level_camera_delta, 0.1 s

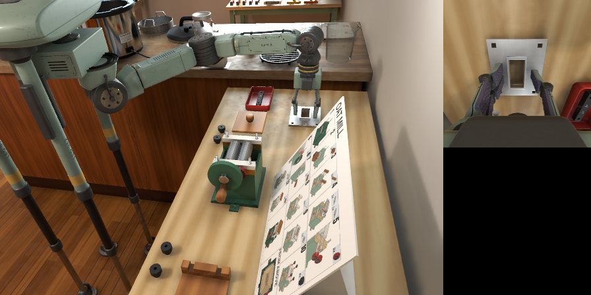R 235 616 1003, 0 100 0, -97 0 24, 54. Base. Camera 645, -5 60 80, 100 9 0

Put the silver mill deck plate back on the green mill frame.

R501500499500500500469
